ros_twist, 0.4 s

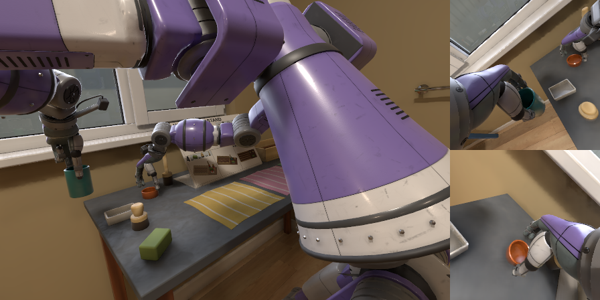R 594 101 46, 0 -1 -100, 97 25 0, 80, tips 15 0 124, 24 94 125, 6 94 125, -10 40 66. L 448 328 193, 0 0 -100, -100 1 0, 47, tips 14 -13 124, 24 -75 126, 6 -76 124, -10 -43 56. Base. Camera -208 392 329, 74 -64 -21, -66 -74 -8

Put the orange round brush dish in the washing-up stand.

right_twist: {linear: {x: 0.001, y: 0.000, z: -0.045}, angular: {x: 0.00, y: 0.00, z: 0.00}}
right_gripper: {position: 0.079}
right_thumb: {thumb_x: 0.000, thumb_y: 0.000, thumb_z: 0.000}
right_index: {index_x: 0.000, index_y: 0.000, index_z: 0.000}
right_middle: {middle_x: 0.000, middle_y: 0.000, middle_z: 0.000}
right_ring: {ring_x: 0.000, ring_y: 0.000, ring_z: 0.000}
left_twist: {linear: {x: 0.000, y: 0.000, z: 0.000}, angular: {x: 0.00, y: 0.00, z: 0.00}}
left_gripper: {position: 0.033}
left_thumb: {thumb_x: 0.000, thumb_y: 0.000, thumb_z: 0.000}
left_index: {index_x: 0.000, index_y: 0.000, index_z: 0.000}
left_middle: {middle_x: 0.000, middle_y: 0.000, middle_z: 0.000}
left_ring: {ring_x: 0.000, ring_y: 0.000, ring_z: 0.000}
cmd_vel: {linear: {x: 0.000, y: 0.000}, angular: {z: 0.000}}
